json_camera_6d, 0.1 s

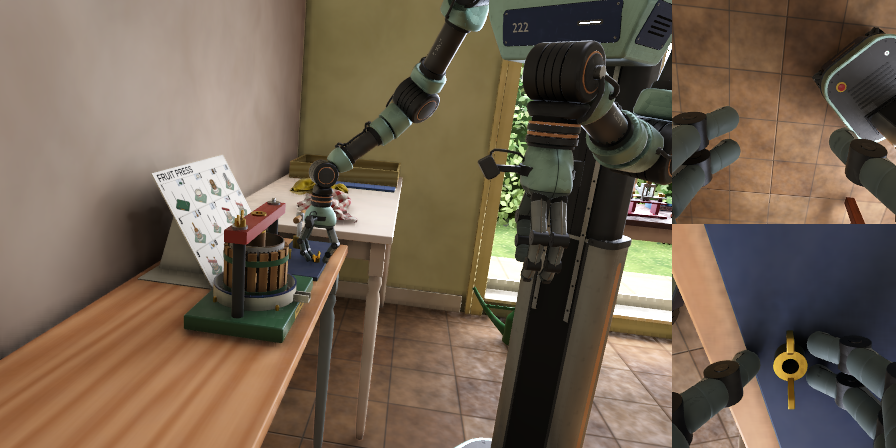R -51 91 1388, -7 97 24, -94 -15 31, 29, tips 0 -24 146, 12 23 147, -12 22 146. L 252 47 642, -7 97 25, 11 -24 97, 56, tips 0 38 145, 12 -36 147, -12 -36 147. Base. Camera 1228, 7 -97 -25
{"right": {"position": [-0.051, 0.091, 1.388], "rotation": [-0.332, 0.205, -0.921, -0.940, -0.149, 0.306], "gripper": 0.029, "thumb": [0.000, -0.024, 0.146], "index": [0.012, 0.023, 0.147], "middle": [-0.012, 0.022, 0.146]}, "left": {"position": [0.252, 0.047, 0.642], "rotation": [-0.992, -0.095, 0.086, 0.106, -0.240, 0.965], "gripper": 0.056, "thumb": [0.000, 0.038, 0.145], "index": [0.012, -0.036, 0.147], "middle": [-0.012, -0.036, 0.147]}, "base": [0.000, 0.000, 0.000]}

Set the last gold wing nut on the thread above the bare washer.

{"right": {"position": [-0.052, 0.090, 1.388], "rotation": [-0.332, 0.206, -0.921, -0.940, -0.150, 0.305], "gripper": 0.028, "thumb": [0.000, -0.021, 0.146], "index": [0.012, 0.020, 0.147], "middle": [-0.012, 0.020, 0.147]}, "left": {"position": [0.252, 0.047, 0.642], "rotation": [-0.992, -0.095, 0.086, 0.106, -0.240, 0.965], "gripper": 0.057, "thumb": [0.000, 0.038, 0.145], "index": [0.012, -0.036, 0.147], "middle": [-0.012, -0.036, 0.147]}, "base": [0.000, 0.000, 0.000]}
